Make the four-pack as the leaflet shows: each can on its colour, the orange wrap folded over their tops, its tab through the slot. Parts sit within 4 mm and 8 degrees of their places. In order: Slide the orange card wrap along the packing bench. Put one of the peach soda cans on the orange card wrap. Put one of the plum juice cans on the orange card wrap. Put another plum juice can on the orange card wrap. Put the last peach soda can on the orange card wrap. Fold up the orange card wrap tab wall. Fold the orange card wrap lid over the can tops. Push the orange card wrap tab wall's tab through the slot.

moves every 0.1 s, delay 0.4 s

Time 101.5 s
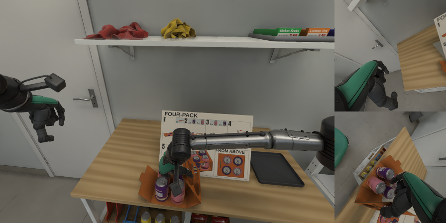C530 R505617335550583525414544527052t515502624i515593626m506544574r490540566l479539559e581547300 L416565333501600499521499402037t515489612i515418613m506457574r490459566l479461559e374557250

R471503496517490501500
R473506496518491501500
R475507496518492501500
R477509497519492500500e480508506
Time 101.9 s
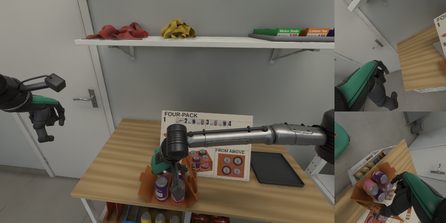C530 R499610333546580539411543516053t515500625i515593626m506544574r490540566l479539559e580544301 L416565333501600499521499402037t515489612i515418613m506457574r490459566l479461559e374557250

R480511498519492499500
R482512498519492499500t500501500
R483513498518492499500
R483514498519492498500t500502499
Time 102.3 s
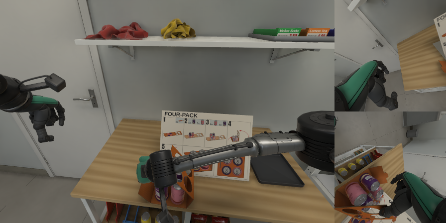C530 R486612332537566565408538513054t515499625i515593626m506544574r490540566l479539559e572547304 L416565333500600499521499402037t515489612i515418613m506457574r490459566l479461559e374557250

R485517499518492495500
R487520499517491493500
R488523500514491490500e475510500
R490526500511492488500e476510499
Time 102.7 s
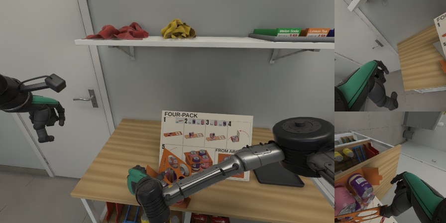C530 R478616333529545584408536513054t515500625i515593626m506544574r490540566l479539559e564552306 L416565333501600499521499402037t515489612i515418613m506457574r490459566l479461559e374557250

R493524500506493486500e483513497
R496521499501495486500t500500501e492515496
R498513499499498491500e499513496
Rt500500501e503510497
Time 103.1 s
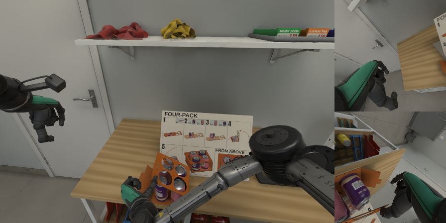C530 R473623333523524594410542511052t515501624i515593626m506544574r490540566l479539559e554558306 L416565333501600499521499402037t515489612i515418613m506457574r490459566l479461559e374557250

Re506507497
R501500500t501500500
Re504504498
hold
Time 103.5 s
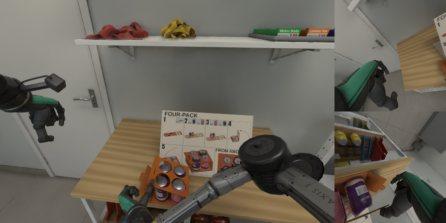C530 R470631333519516597418557507053t514500624i515593626m506544574r490540566l479539559e549564304 L416565333501600499521499402037t515489612i515418613m506457574r490459566l479461559e374557250

hold
hold
R501505501499499493500
R502511501498498486500t501500500e494504499
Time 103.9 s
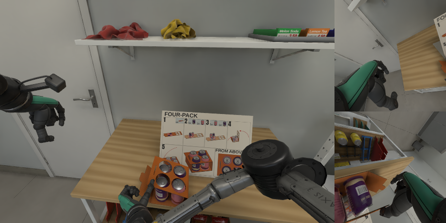C530 R470631333519516597418557507053t514500625i515593626m506544574r490540566l479539559e550566303 L416565333501600499521499402037t515489612i515418613m506457574r490459566l479461559e374557250

R503513501497498483500e495509496
R504512500497498483500e496512495
R505507500496500482500e495509496
R507504499495501482500t501501500e492505498
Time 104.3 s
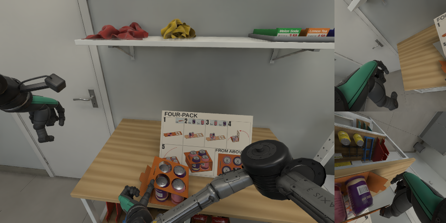C530 R471632333519515597422562506053t515500624i515593626m506544574r490540566l479539559e550566303 L416565333501600499521499402037t515489612i515418613m506457574r490459566l479461559e374557250

R507499498494502483500
R508496499495503484500t501500500i500498500
R509494499495504485500i500496498
R509493499496503487500t500504500i500498500
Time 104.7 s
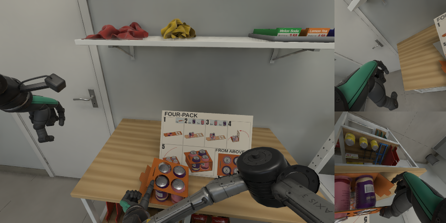C530 R472636333521514597437578502054t515500624i515593626m506544574r490540566l479539559e548570302 L416565333501600499521499402037t515489612i515418613m506457574r490459566l479461559e374557250

R505495499498502492500t500511501i501492501m500500498r500500498l500501499
Rt500519501i501485502m500500497r500500497l501500497
R501500500t501518500i502482501m500500497
Rt501515498i501483499m500500497r500500497l501500497
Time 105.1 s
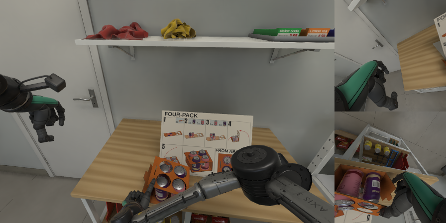C530 R476635333529516594460591497053t515500624i515591625m506544574r490540566l479539559e544569302 L416565333501600499521499402037t515489612i515418613m506457574r490459566l479461559e374557250

Rt501510498m500500497r500500497
Rm500500497l500500498
Rt500502499i500498499m500500497r500500497l500500498
Rm500500497l500500498
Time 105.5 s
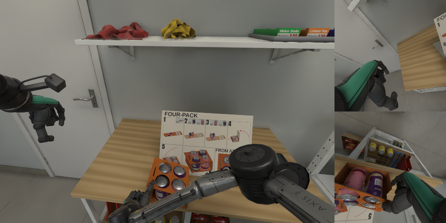C530 R477634333531515594464593497028t515517625i516578626m506544571r490540563l479539557e543568302 L416565333501600499521499402037t515489612i515418613m506457574r490459566l479461559e374557250

Rm500500497r500501497l500501498
Rm500500497l500501498
Rr500501498
Rm500501498r500501498l500501499
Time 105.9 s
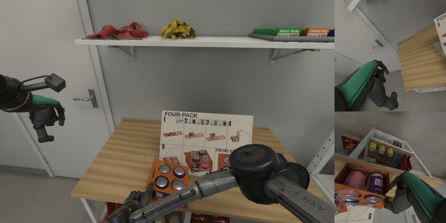C530 R477634333531515594464593497019t516524623i516571625m506544568r490540561l479539554e543568302 L416565333501600499521499402037t515489612i515418613m506457574r490459566l479461559e374557250

hold
Rr499501499l500501499
Rr499501499
hold
R500499499499500499500l500501500
R500500499497500498500r500501500
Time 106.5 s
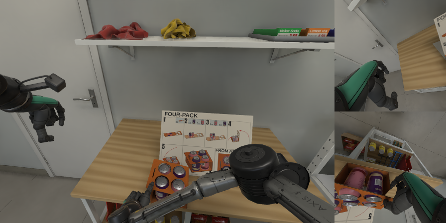C530 R477634333531515594464593497019t516523623i516571625m506545563r490542556l478541551e543568302 L416565333501600499521499402037t515489612i515418613m506457574r490459566l479461559e374557250

R500500499496500497500i501499500
R500500499495500497500
R501500499494500497500
R501500499496500498500
R501501500
R500501500
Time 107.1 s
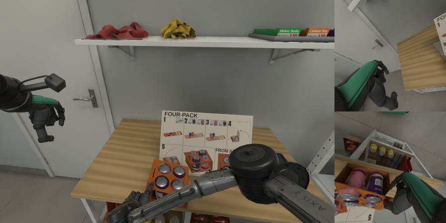C530 R477634332531517593466594494019t516523623i516571625m506545563r490543556l478542551e543568302 L416565333501600499521499402037t515489612i515418613m506457574r490459566l479461559e374557250

hold
hold
hold
hold
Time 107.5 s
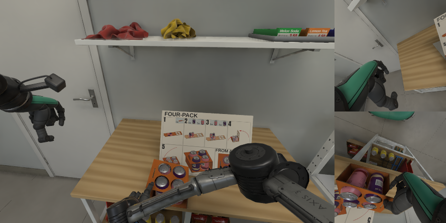C530 R477634332532521592469594489019t516523623i516570625m506545563r490543556l478542551e543568302 L416565333501600499521499402037t515489612i515418613m506457574r490459566l479461559e374557250

R500501500
R500502500
R500503499500500499500
R500503499
R500504500500500498500
R500505500
R500505500499500498500
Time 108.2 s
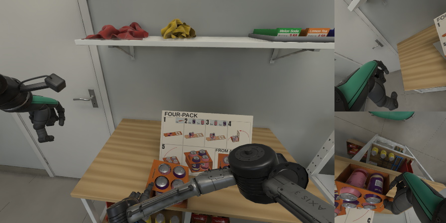C530 R477635332532521592469594489019t516523623i516570625m506545563r490543556l478542551e542568302 L416565333501600499521499402037t515489612i515418613m506457574r490459566l479461559e374557250

R500505500499500498500
R500504500
R500504500500500499500
hold
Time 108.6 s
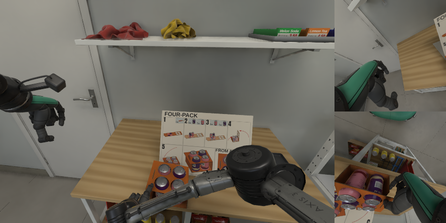C530 R477637332532520592471595489019t516523623i516570625m506545563r490543556l478542551e541569302 L416565333501600499521499402037t515489612i515418613m506457574r490459566l479461559e374557250

R501501500
hold
hold
R500502500499500499500
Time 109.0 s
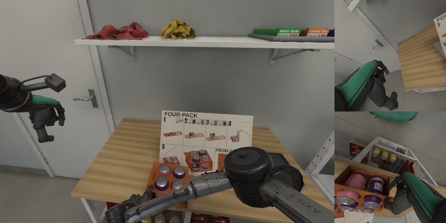C530 R477638332533520592473596488019t516523623i516569625m506545563r490543556l478542551e540570301 L416565333501600499521499402037t515489612i515418613m506457574r490459566l479461559e374557250

R500503499498500499500
R500504499497500500500
R501504500497500500500
R501504500498500501500
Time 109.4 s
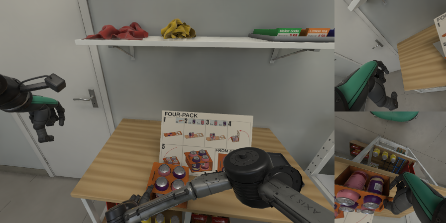C530 R477639332533520592473596488019t516523623i516569625m506545563r490543556l478542551e540570301 L416565333501600499521499402037t515489612i515418613m506457574r490459566l479461559e374557250

R501504500498500501500
hold
R501501500
R501497501
